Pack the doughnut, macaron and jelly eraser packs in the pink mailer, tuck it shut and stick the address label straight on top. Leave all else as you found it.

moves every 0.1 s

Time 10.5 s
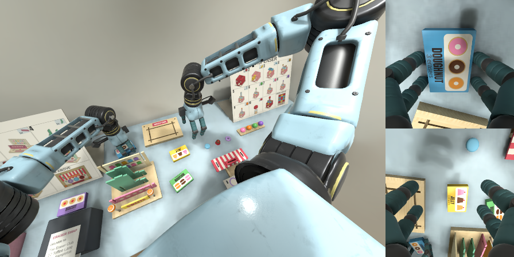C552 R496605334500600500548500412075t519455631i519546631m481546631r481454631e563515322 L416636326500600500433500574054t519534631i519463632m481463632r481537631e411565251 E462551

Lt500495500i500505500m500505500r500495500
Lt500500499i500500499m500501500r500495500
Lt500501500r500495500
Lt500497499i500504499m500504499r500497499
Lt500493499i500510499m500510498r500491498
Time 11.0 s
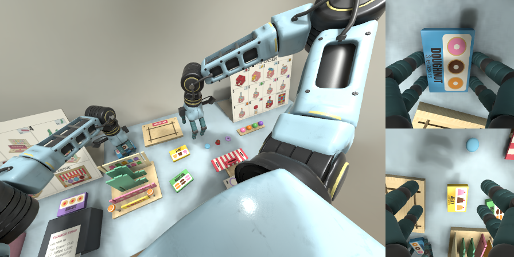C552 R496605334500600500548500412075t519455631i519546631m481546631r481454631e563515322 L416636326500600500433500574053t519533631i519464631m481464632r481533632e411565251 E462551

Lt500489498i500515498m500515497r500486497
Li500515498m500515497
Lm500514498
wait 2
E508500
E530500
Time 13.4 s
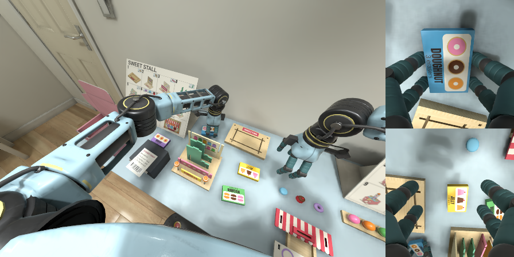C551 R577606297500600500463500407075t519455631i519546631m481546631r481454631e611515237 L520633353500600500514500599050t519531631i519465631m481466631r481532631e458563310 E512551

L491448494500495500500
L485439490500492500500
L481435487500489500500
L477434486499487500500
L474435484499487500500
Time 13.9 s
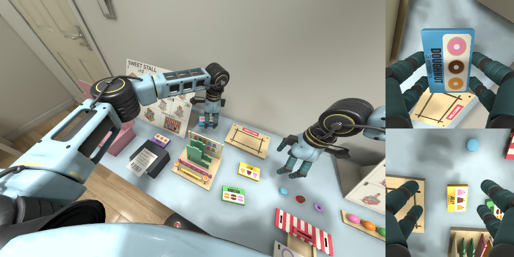C551 R577606297499600500463500407075t519455631i519546631m481546631r481454631e611515237 L514609350500600501502499600049t519531631i519465631m481466631r481532631e446552313 E512551

L465445480499486500500
L455458475499485500500
L445475471499484500500
L438488470499485501500
L434495472499485501500
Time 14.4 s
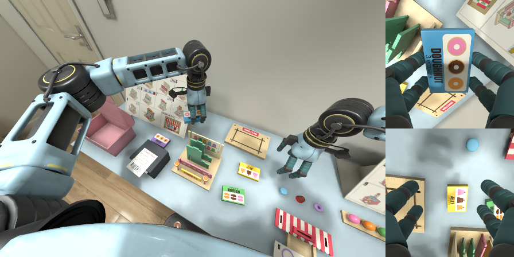C551 R577605297499600500463500407075t519455631i519546631m481546631r481454631e611515238 L496593339501600501481499598049t519531631i519465631m481466631r481532631e424545311 E512551

L432497474499485501500
L432496477498485501500
L431494478498485501500
L431493479498485501500
L431493480499485501500
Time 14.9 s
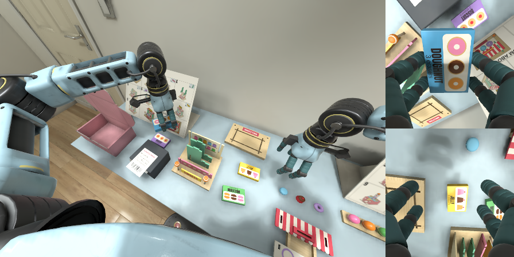C551 R577605297499600500463500407075t519455631i519546631m481546631r481454631e611515238 L468591330501600501460499592049t519531631i519465631m481466631r481532631e398546299 E512551

L431493480499485501500
L431493480499485501500
L431496483499485500500
L431501487499484501500
L432510494499484501500
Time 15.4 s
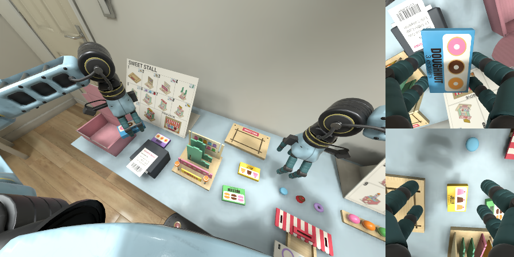C551 R577605297500600500463500407075t519455631i519546631m481546631r481454631e611515238 L439589322501600501441500581049t519531631i519465631m481466631r481532631e379549276 E512551

L434518501499484501500
L436525510500484501500
L438527518500484501500
L440527526500484501500
L442526532500484501500
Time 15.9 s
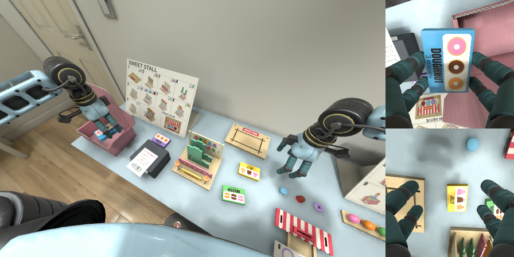C551 R577605297500600500463500407075t519455631i519546631m481546631r481454631e611515238 L412598327501600500424501565049t519531631i519465631m481466631r481532631e373551262 E512551

L443524536500484501500
L445523537501484501500
L453520532501486501500
L462516526501489501500
L476509516
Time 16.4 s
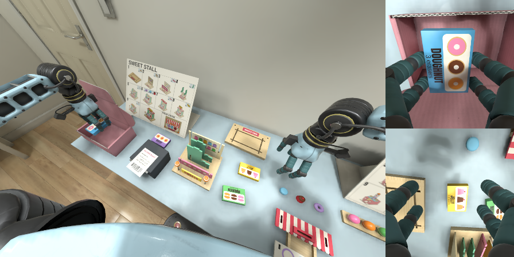C551 R577605297500600500463500407075t519455631i519546631m481546631r481454631e611515238 L391608341501600499412502547049t519531631i519465631m481466631r481532631e375552266 E512551

R501500498
hold
hold
hold
hold
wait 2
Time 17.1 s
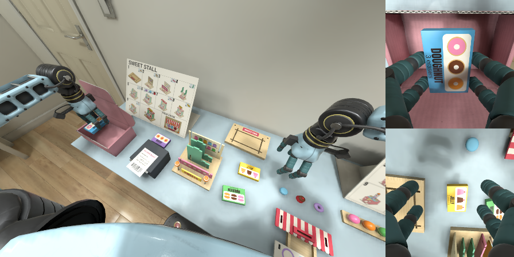C551 R577605297500600500463500407075t519455631i519546631m481546631r481454631e611515238 L388609343501600500411500545049t519531631i519465631m481466631r481532631e375552267 E512551

L502499499
hold
hold
hold
L501511501
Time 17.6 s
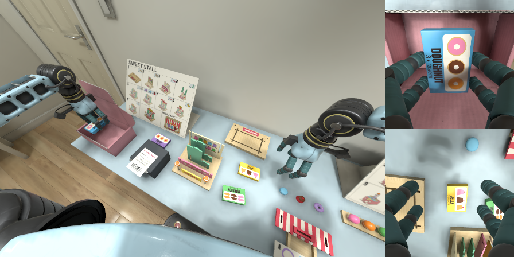C551 R577605297500600500463500407075t519455631i519546631m481546631r481454631e611515238 L388609343501600500411500545049t519531631i519465631m481466631r481532631e375552267 E512551

L501523502
L501537502
L501546501
L501550500
L501548499
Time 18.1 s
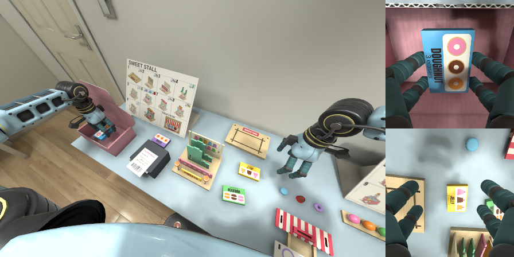C551 R577605297500600500463500407075t519455631i519546631m481546631r481454631e611515238 L389626344501600500411501545049t519531631i519465631m481466631r481532631e376554270 E512551

L500538498
L501525498
L500513499
hold
hold
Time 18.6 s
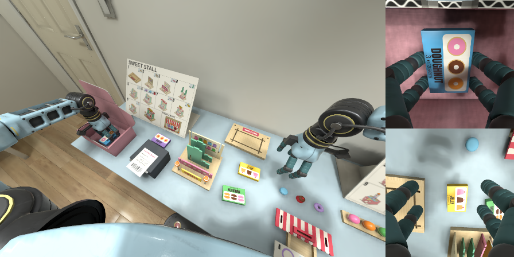C551 R577605297500600500463500407075t519455631i519546631m481546631r481454631e611515238 L389635344501600500411500545049t519531631i519465631m481466631r481532631e377556272 E512551

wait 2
Lt500496499i500507499m500507499r500493499
Lt500501500i500501500m500501500r500501500
Lt500502500i500498500m500498500r500502500
Lt500504500i500496500m500496500r500504500
Lt500510500i500490500m500490500r500509500
Lt500510500r500509500
Lt500506500i500496500m500495500
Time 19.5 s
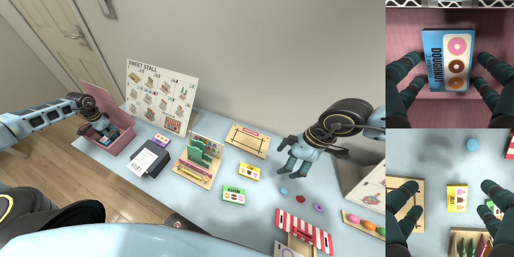C551 R577605297500600500463500407075t519455631i519546631m481546631r481454631e611515238 L389635344500600500411500545069t519542631i519456631m481457631r481541631e377556272 E512551

Lm500499500r500503500
L501498499m500501500
L501497499i500501500
L501496499
hold
hold
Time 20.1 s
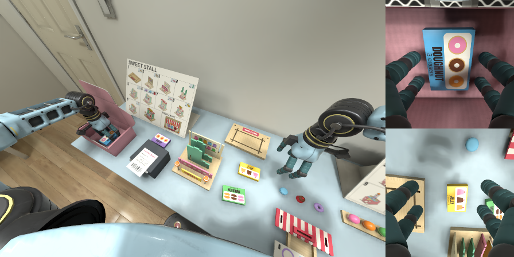C551 R577605297500600500463500407075t519455631i519546631m481546631r481454631e611515238 L389635344500600500411500545069t519543631i519457631m481457631r481543631e377556272 E512551

L500499499
hold
hold
L500486499t500503500i500497500m500497500r500503500
L500471499
L501453498i500498500
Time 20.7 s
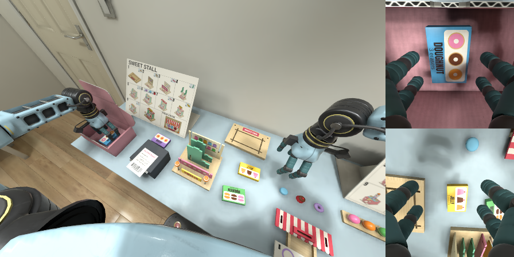C551 R577605297500600500463500407075t519455631i519546631m481546631r481454631e611515238 L389629344500600500411500545074t519545631i519455631m481455631r481545631e377555271 E512551

L503442496
L516443486500503500500
L530451474500506500500
L541460464499508501500
L547465459499510500500
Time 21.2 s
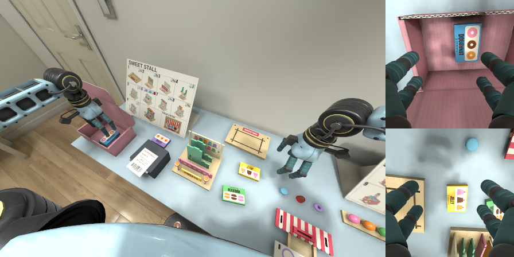C551 R577605297500600500463500407075t519455631i519546631m481546631r481454631e611515238 L397609338500600501413500550074t519545631i519455631m481455631r481545631e374552264 E512551

L551468459499510500500
L554470460499511500500
L557472465499511500500
L560473470499512499500
L563474477499513499500
